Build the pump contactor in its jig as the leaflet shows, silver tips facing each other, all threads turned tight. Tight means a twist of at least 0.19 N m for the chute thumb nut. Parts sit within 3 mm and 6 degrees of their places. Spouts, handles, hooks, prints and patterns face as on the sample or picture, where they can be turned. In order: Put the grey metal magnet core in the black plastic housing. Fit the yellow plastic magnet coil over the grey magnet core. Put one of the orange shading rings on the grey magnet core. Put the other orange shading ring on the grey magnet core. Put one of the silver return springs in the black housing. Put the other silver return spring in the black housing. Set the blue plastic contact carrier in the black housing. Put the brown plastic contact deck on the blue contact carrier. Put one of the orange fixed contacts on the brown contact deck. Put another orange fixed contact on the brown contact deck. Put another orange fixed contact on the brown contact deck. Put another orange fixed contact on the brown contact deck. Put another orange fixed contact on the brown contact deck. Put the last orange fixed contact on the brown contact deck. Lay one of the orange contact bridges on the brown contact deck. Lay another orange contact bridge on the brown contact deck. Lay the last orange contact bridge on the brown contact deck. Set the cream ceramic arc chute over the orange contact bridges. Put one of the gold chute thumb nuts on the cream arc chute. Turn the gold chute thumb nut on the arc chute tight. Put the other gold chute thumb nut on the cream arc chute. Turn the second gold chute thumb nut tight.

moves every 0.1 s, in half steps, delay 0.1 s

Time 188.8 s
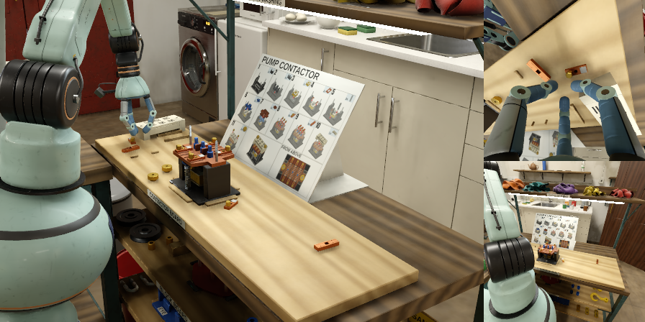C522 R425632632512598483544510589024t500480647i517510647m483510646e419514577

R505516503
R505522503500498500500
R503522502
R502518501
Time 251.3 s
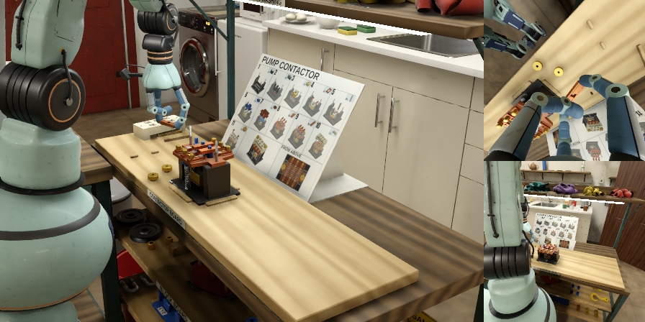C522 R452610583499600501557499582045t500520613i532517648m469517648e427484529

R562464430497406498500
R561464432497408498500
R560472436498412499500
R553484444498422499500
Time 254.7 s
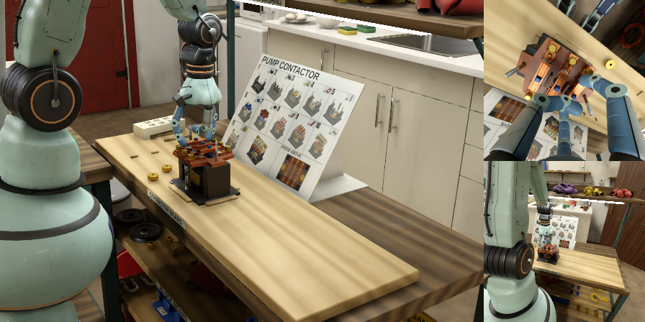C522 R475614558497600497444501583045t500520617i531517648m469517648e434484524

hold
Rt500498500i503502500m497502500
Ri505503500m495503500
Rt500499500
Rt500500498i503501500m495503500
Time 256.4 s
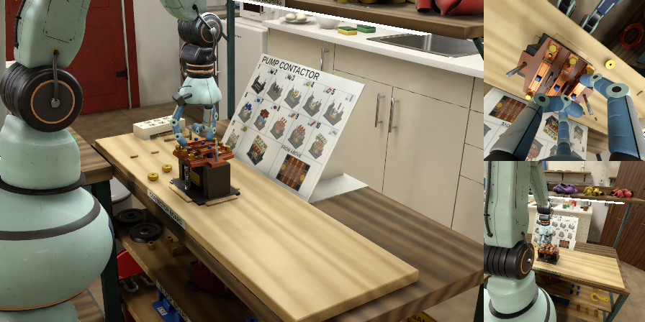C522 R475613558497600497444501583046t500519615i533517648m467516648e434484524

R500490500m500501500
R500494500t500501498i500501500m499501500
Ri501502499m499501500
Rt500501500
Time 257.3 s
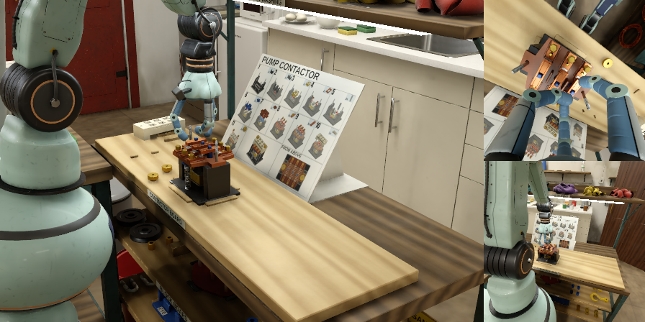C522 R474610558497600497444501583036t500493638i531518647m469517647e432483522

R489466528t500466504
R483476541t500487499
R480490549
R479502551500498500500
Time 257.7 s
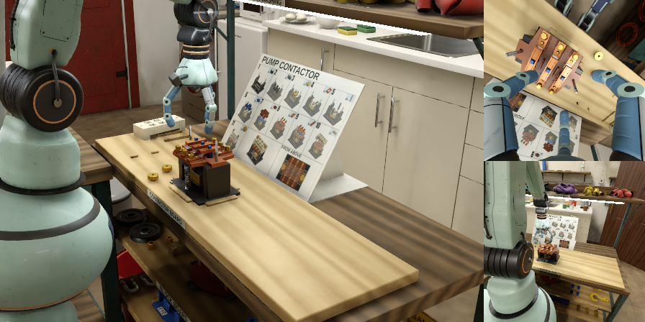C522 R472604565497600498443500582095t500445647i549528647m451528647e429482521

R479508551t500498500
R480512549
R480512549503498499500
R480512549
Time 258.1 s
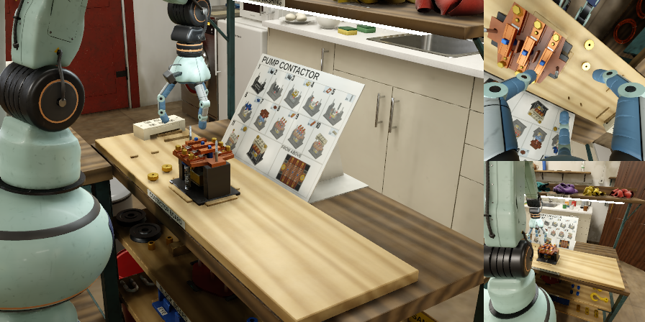C522 R467606576497600497442501582098t500443646i549528647m451528647e430484526

R479512551
R479514551500498500500
R479512551
R480512549
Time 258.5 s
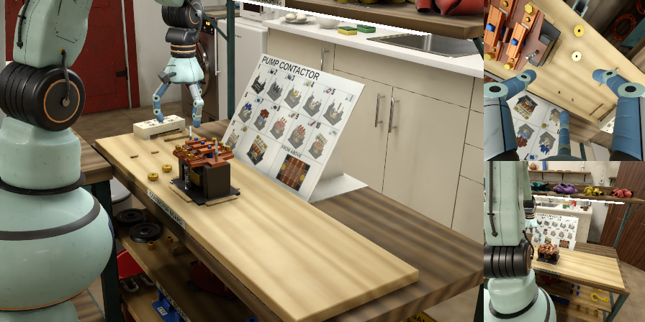C522 R463609587498600498441501581098t500443646i549528647m451528647e432486533

R481512547502498501500
R480512549
R480512549503498499500
R480512549
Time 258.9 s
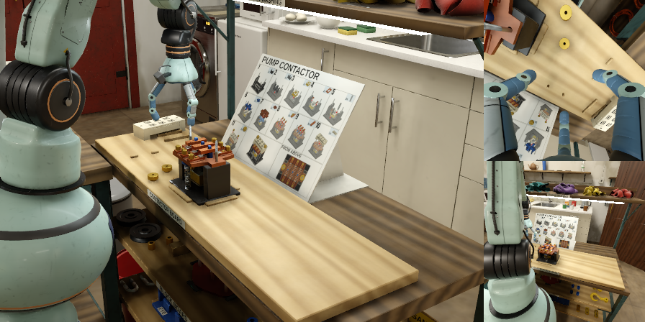C522 R458611598498600498440500580098t500443646i549528647m451528647e433489540

R479512551
R480512549500498500500
R480512549
R479512551
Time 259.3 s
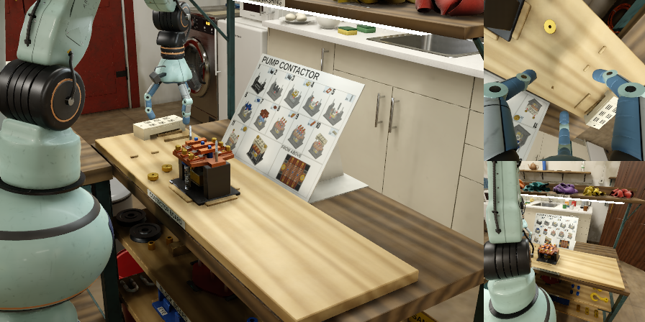C522 R454614609498600498439500579098t500443646i549528647m451528647e433493548

R480512549503498499500
R480512549
R480512549
R480514549
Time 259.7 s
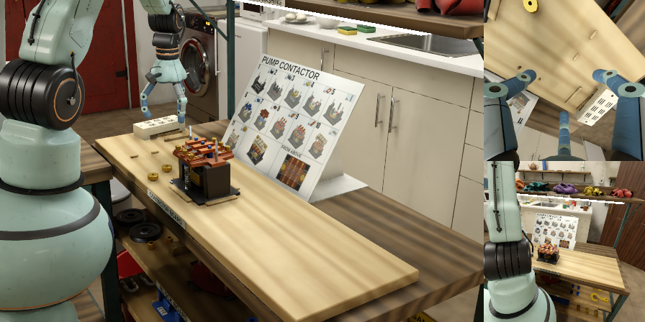C522 R449616619499600499438500579098t500443646i549528647m451528647e433497555

R480514549500498500500
R480512549
R480512549503498499500
R479512548
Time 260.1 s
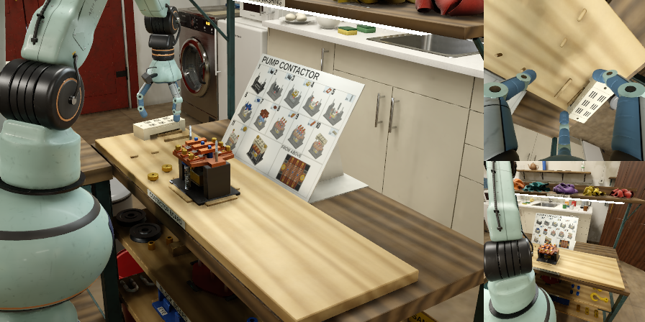C522 R445619630499600499438500578098t500443646i549528647m451528647e431503563

R480512549
R480512549500498500500
R480512549
R479512551503498499500
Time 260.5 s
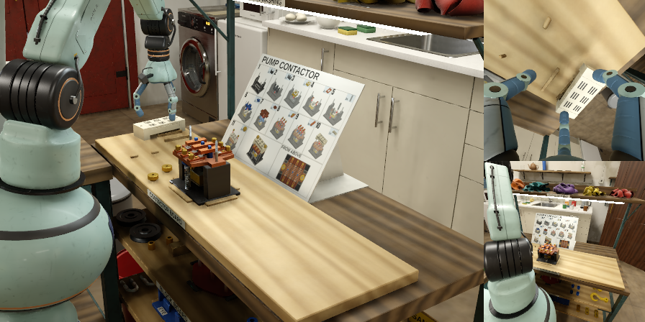C522 R440622641499600499437500578098t500443646i549528647m451528647e430509570

R480512549503498499500
R480512549
R481512547500498500500
R485510538
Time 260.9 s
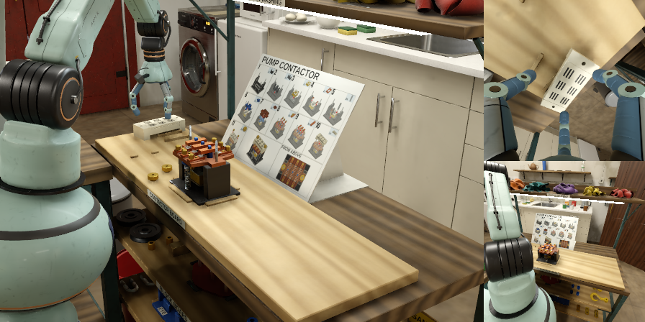C522 R436624652499600500436500577098t500443646i549528647m451528647e427516577

R488506526
R494502513
hold
hold
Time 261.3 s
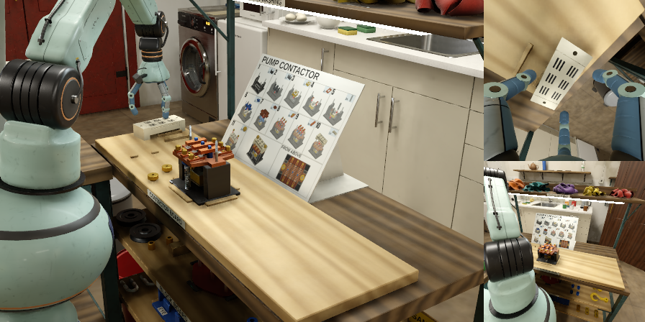C522 R434625657499600500436500576098t500443646i549528647m451528647e426521581

hold
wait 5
R503510502
R507522504501500498500
R505532503
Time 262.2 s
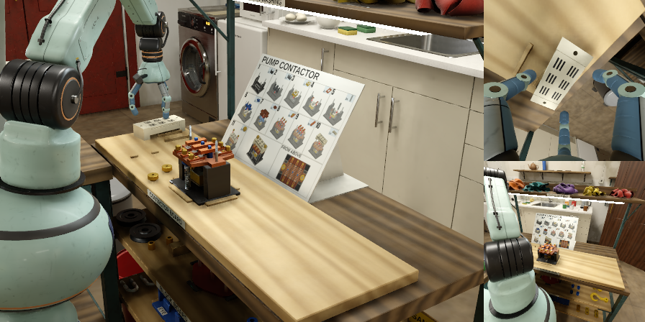C522 R434626657499600500436500576098t500443646i549528647m451528647e426522582

R503536502
R502532501
R500522500
R500510500
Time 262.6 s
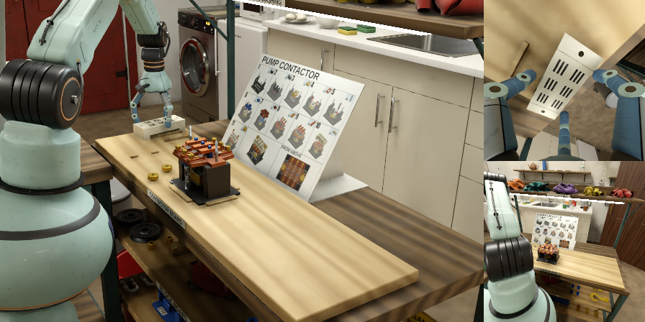C522 R435633657500600500435500576098t500443646i549528647m451528647e427525584

hold
hold
Rt500505500i496498500m504498500
hold
Ri496498500m504498500
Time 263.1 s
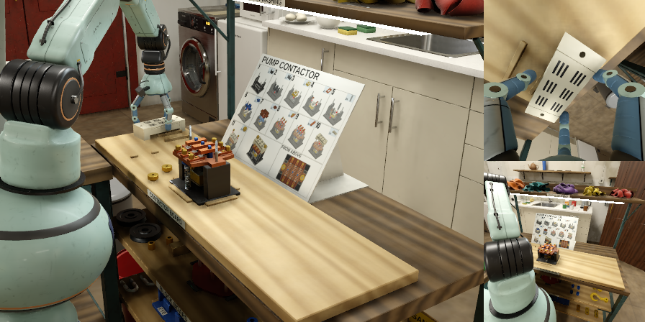C522 R435634657500600500436500576096t500444646i549528647m451528647e427526584

Rt500503500i496497500m504498500
Ri496497500m504498500
Rt500504500i496497500m504497500
Rt500505500i496498500m504497500
Rt500505500i496498500m504497500
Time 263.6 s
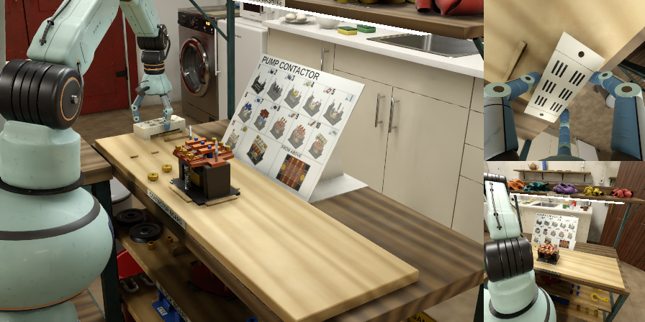C522 R435634657500600500436500576082t500451646i543525647m458525647e427526584

Rt500499500i496497500m499500500
Rt500499500i496497500m499500500
Ri496497500
Rt500504500m504498500
Rt500511499i490493498m512493498
Rt500517498i483489496m519489496
Rt500518497i481488495m518488496
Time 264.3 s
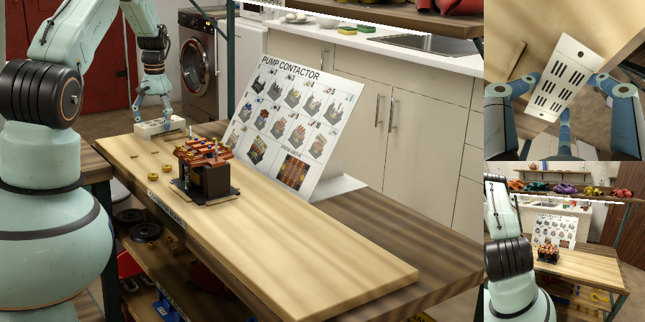C522 R435634657500600500436500576075t500451647i537523647m462523646e427526584

Rt500521496i483486495m515487496
Rt500522496i488486496m511487497
Rt500520496i491486496m510486496
Ri491485496m509485496
R500498500
R500490500i492484496m508484496
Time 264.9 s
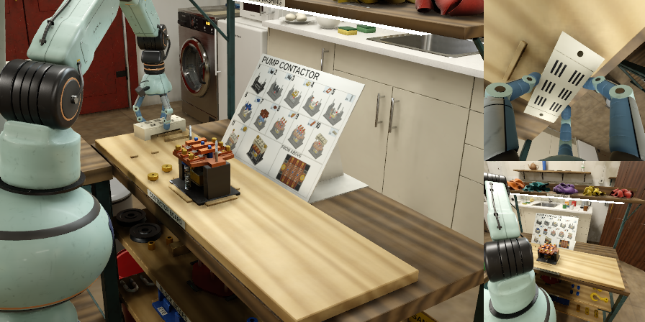C522 R435634657500600500435500576067t500452647i531522646m468522646e427526584

R498478499501500498500
R500460496505502492500
R506442487510506485500i493484496m507485497
R518436464513516484500
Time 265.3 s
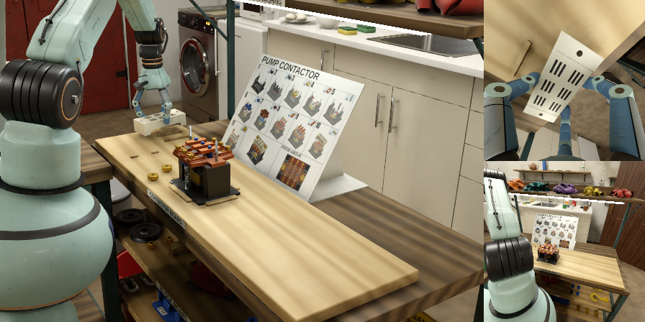C522 R435628657504600503436500577067t500451646i531521646m468521646e426522582

R531438441513530487500i494484497m506484497
R544452424508538495500
R553468415505544503500i495484497m505484497
R555476412503546507500
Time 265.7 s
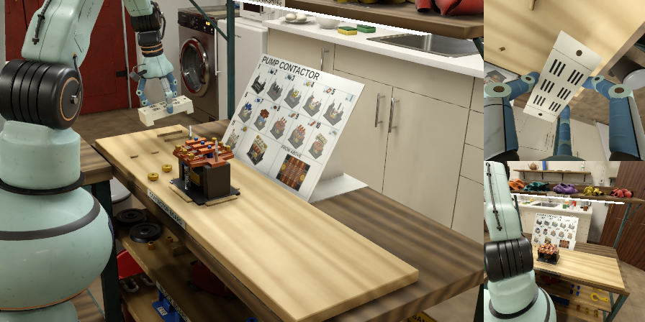C522 R443617643512599509456497590067t500450646i531520646m468520646e426507569

R554476409502546508500
R554476409500548507500m504485497
R554478409500548507500
R555478412500546507500
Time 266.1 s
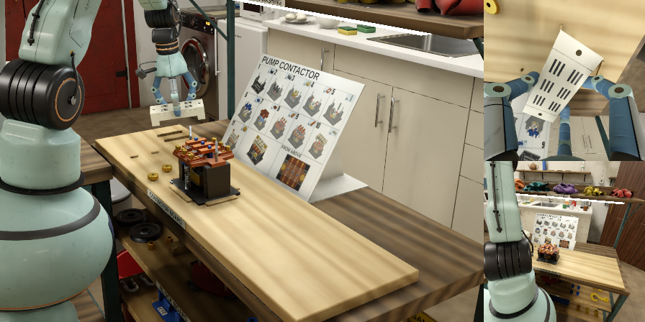C522 R455612624510599507490493599067t500450646i531519646m467520646e431497555

R556476410500546507500
R553478410500546507500
R553478410498546506500
R556478410498546506500
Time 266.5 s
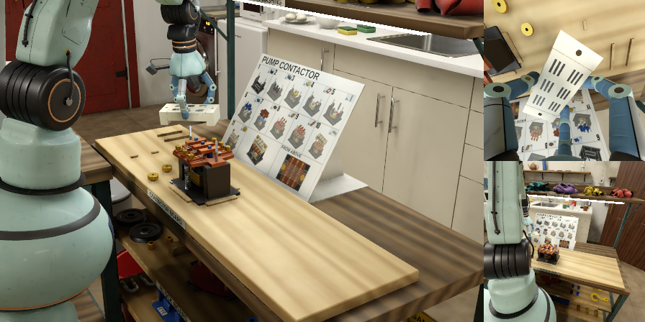C522 R467608604506600506526493596067t500449646i531519646m467520646e434490542

R555478412498546506500
R553478410498546506500
R553476410497546505500
R552478412497546505500
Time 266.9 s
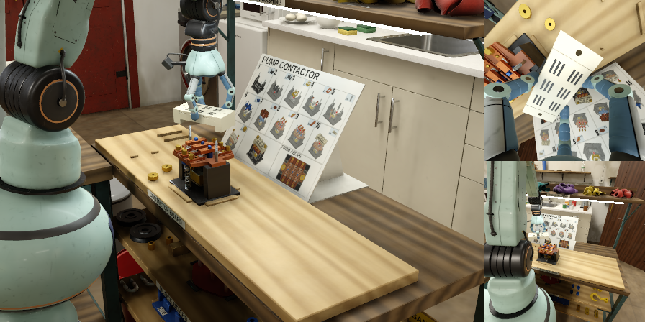C522 R479603584503600504558495581067t500449646i531519646m467520646e434486531

R550480418498542503500
R542482432496536502500
R533486445496528502500
R523490465499518502500
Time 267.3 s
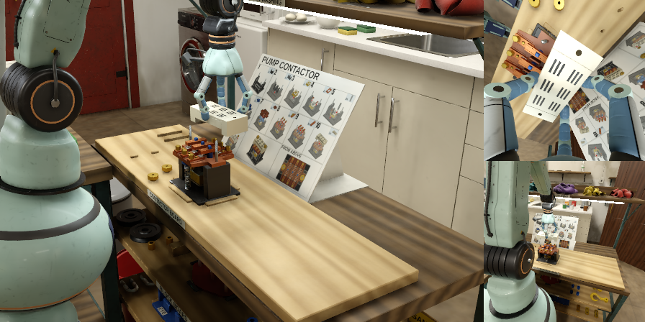C522 R489599568500600502579498561067t500449646i531519646m467520646e434484524

R514494478499512502500
R507496490
R501498498498502499500
hold
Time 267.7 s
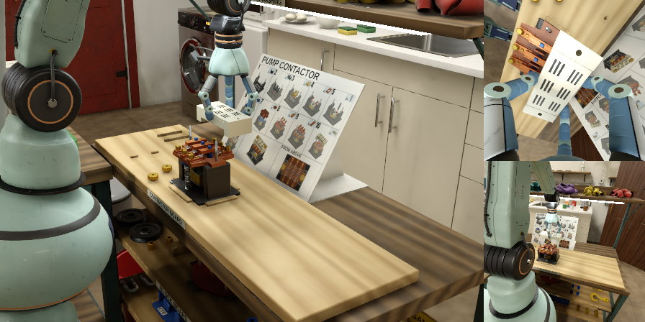C522 R491598564500600502584499554067t500449646i531519646m467520646e434484522

R500500500
hold
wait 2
R489498495
R477500488
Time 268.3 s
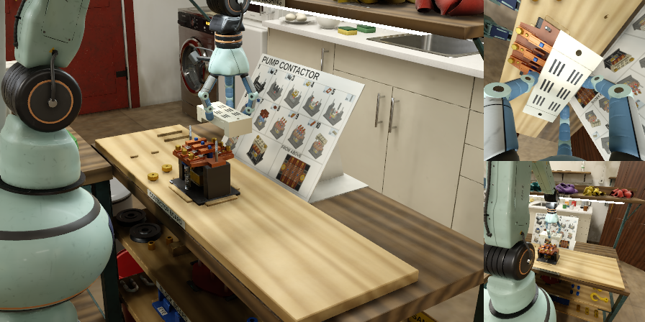C522 R492598564500600501584499554067t500449646i531519646m467520646e434484523

R462500478497500501500
R451500473
R458500477
R470500483
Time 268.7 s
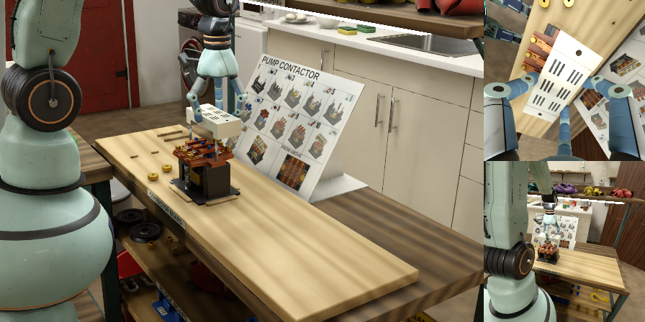C522 R484598559500600500584500554067t500449646i531519646m467520646e429482519

R487500491
hold
hold
hold
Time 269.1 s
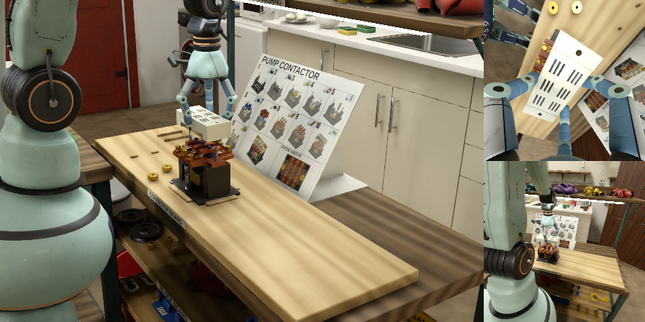C522 R480598557500600500584500554067t500449646i531519646m467520646e426481517

hold
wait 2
R500504500498502499500
R500508500
R500510500
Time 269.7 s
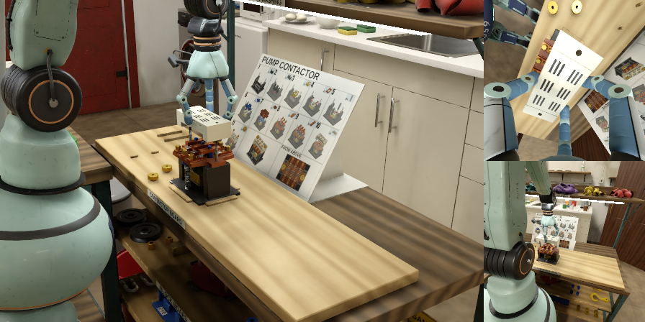C522 R480599557500600500584500554067t500449646i531519646m467520646e426481517

R500510500
R500510500
R500510500
hold
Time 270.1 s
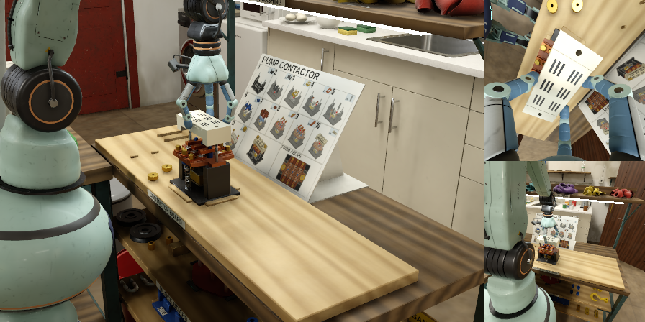C522 R480601557500600499584500554067t500449646i531519646m467519646e428482518

hold
hold
hold
hold
R500508500
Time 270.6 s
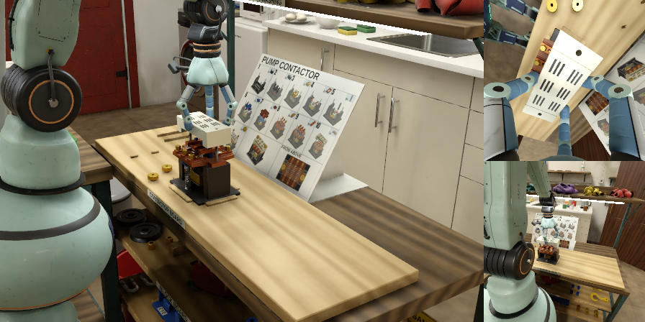C522 R480602557500600499584500554067t500449646i531519646m467519646e428482519

R501516498
R501526498
R500532500
R500532500
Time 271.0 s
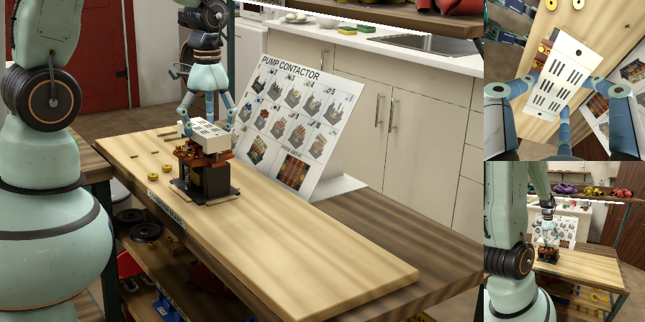C522 R480606557500600499584500553067t500449646i531519646m467519646e430483520

R501526498
R499518497
R498512499
R500506500
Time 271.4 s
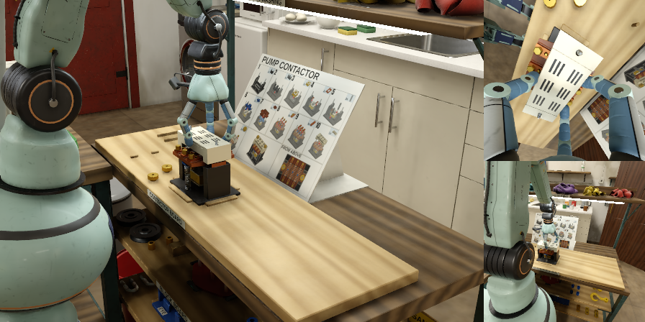C522 R480612557500600499585500553067t500449646i531519646m467519646e434484523

Rt500523496i496485497
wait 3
Rt500512499i497494499m503495499
Rt500499500i499500500m500500501
Rt500498500i502501500m498501500
Rt500496500i504501500m496501500
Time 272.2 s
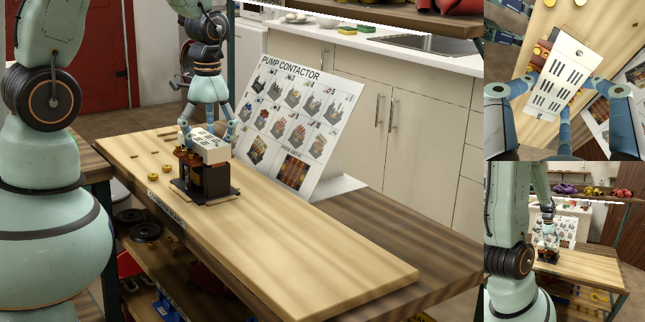C522 R480612557500600499584500554069t500449646i531520646m467520646e434484523

Rt500491500i516507500m485507500
Rt500489500i519509500m483508500
Rt500495500i513506500m488506500
Rt500503500m496502500
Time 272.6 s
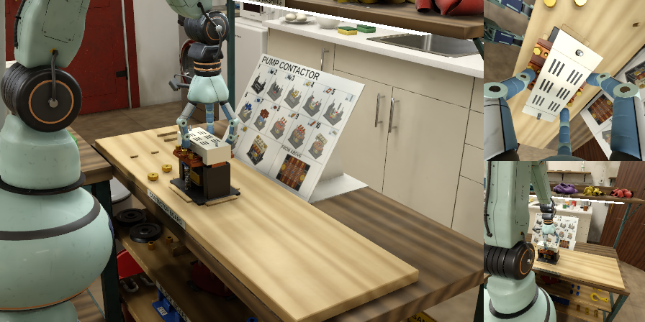C522 R480612557500600499584500554092t500439647i543526646m456526647e434484523

Rt500507500
hold
hold
R500490500
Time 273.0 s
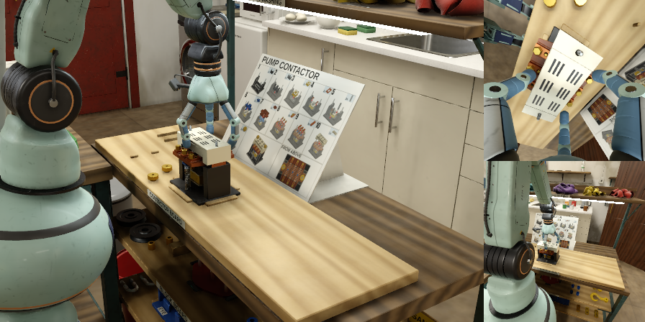C522 R480612557500600499584500554096t500443646i548528646m452528646e434484523

R500482500
R500478500
R500478500
R500486500
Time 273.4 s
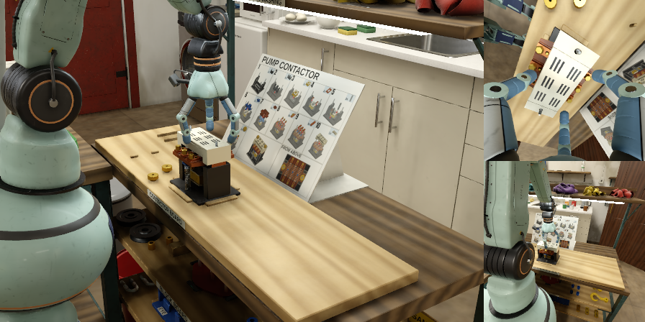C522 R480609557501600499584500554096t500444646i548528646m452528646e432483522

hold
hold
R499492502t500504500i494497500m505497500
R495482504500494500500t500510500i489494500m511494500
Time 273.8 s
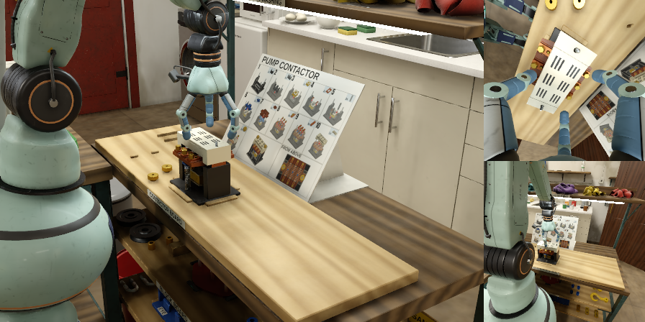C522 R480607557500600499584500554096t500444646i548528646m452528646e431483521

R485478512500482500500t500510500i489494500
R474478521500468500500t500510500i489494500m511494500
R462484533500454500500t500511500i490494500m510494500
R451492540500440500500t500511500i490494500m510494500
